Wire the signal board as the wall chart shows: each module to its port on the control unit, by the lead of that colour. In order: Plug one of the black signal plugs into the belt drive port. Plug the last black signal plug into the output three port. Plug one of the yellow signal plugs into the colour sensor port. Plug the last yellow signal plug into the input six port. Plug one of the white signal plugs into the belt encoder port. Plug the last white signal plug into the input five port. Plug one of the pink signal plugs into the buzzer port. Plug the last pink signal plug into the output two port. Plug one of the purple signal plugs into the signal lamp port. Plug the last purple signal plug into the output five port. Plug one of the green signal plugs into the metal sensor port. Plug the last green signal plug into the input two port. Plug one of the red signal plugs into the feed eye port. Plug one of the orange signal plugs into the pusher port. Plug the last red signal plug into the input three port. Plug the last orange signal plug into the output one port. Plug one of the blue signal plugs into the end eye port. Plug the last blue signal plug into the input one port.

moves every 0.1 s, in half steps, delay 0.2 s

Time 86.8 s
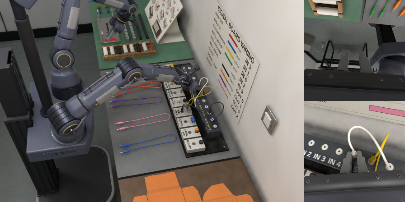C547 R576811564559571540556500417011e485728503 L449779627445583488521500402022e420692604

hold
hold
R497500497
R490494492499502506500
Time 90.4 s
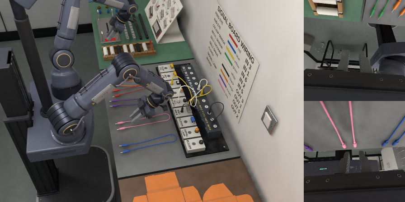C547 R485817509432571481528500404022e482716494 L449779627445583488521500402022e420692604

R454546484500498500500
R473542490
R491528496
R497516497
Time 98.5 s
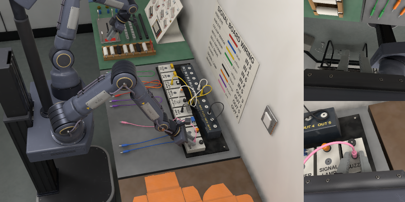C547 R562819478570571505508500400022e482709474 L449779627445583488521500402022e420692604

R450464504502504531500
R441460508503506535500
R438464513502506537500
R435470517502504537500
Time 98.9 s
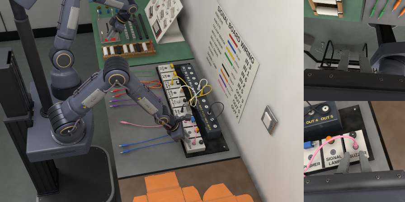C547 R554812479556583505506502400022e476702471 L449779627445583488521500402022e420692604

R432474522502504539500
R429480526501506541500
R430484532501506541500
R432490532502506539500
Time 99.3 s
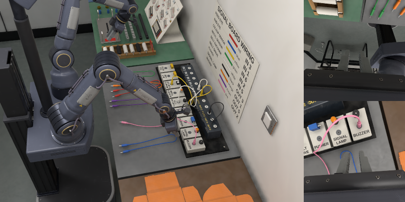C547 R540806483532595505501505400022e467695471 L449779627445583488521500402022e420692604

R436494533502504539500
R438498534502504537500
R437502536502506537500
R435506537504506540500
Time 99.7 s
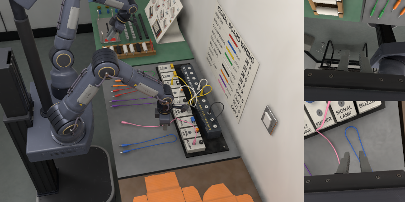C547 R526804490503600505496505400022e466694473 L449779627445583488521500402022e420692604

R436508540504504540500
R437510538502504539500
R438512540502506539500
R439518538504506540500
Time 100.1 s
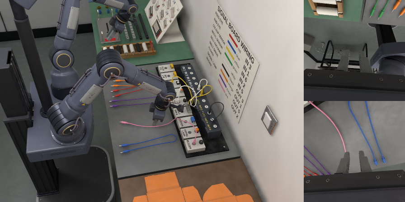C547 R512806498476597507491505401022e469697476 L449779627445583488521500402022e420692604

R441520536504504538500
R443522535502504537500
R444526533502506537500
R451526526503504533500
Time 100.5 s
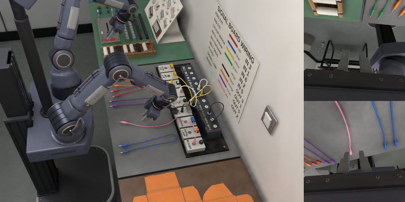C547 R499810507449586510486503401022e476703480 L449779627445583488521500402022e420692604

R462522516502504527500
R476516509501502516500
R487506501501502506500e508512512
R496500499e500504508
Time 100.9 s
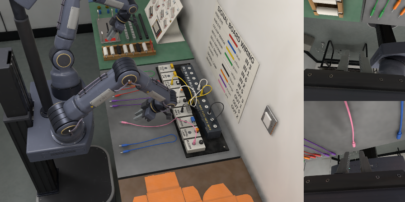C547 R490815512432572513482500402022e483712483 L449779627445583488521500402022e420692604

R498500498500500500500e502502502
hold
hold
hold
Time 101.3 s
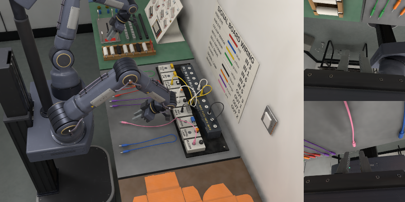C547 R490815512431571513482500402022e484714485 L449779627445583488521500402022e420692604

R481506502
R460516506500498500500
R443534510500496500500
R440546512
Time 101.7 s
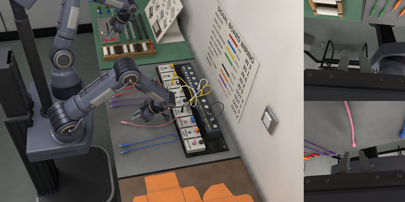C547 R487817513430571513482500402022e484714485 L449779627445583488521500402022e420691604

R456548507
R477540501
R490528500
R496514499
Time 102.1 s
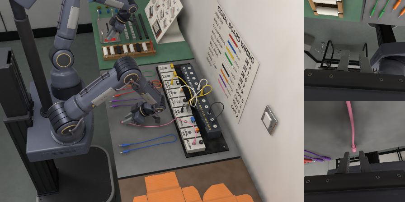C547 R477826515430571512484500401022e484716488 L449779627445583488521500402022e420691604

R498506498
hold
hold
R500498500500500500478
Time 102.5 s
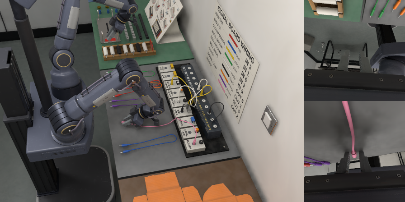C547 R476829515430571512483500401022e486718489 L449779627445583488521500402022e420691604

hold
hold
hold
hold
hold
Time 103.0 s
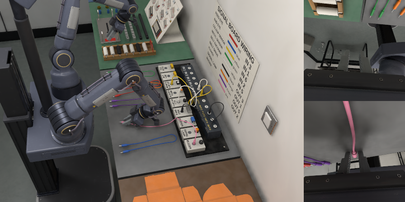C547 R476829515430571512483500401012e486718489 L449779627445583488521500402022e420691604

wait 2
R510478500502498492500
R526456503502494482500
R549436509503492474500
R569424511503492468500
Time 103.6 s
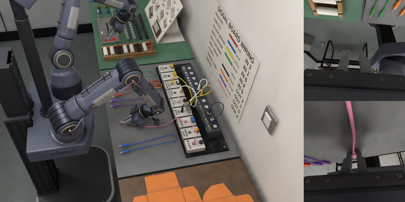C547 R477828515432572512484501401011e485717489 L449779627445583488521500402022e420691604

R585422512504492464500
R591430513504490464500
R595438514503490466500
R595442514504490464500
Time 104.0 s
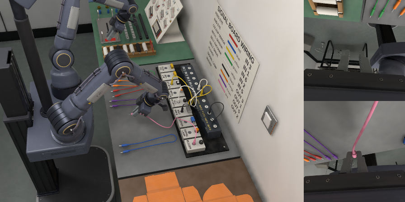C547 R491813518449585510491506401011e475704486 L449779627445583488521500402022e420691604

R597446515504490462500
R603446516504490462500
R605450514504490462500
R605454514504490460500e497504512
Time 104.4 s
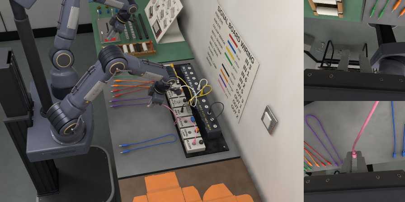C547 R512800521472596509500510400011e471700485 L449779627445583488521500402022e420691604

R605458514504492460500e501508515
R605460514504490462500
R608464513504490460500
R606470512504490460500
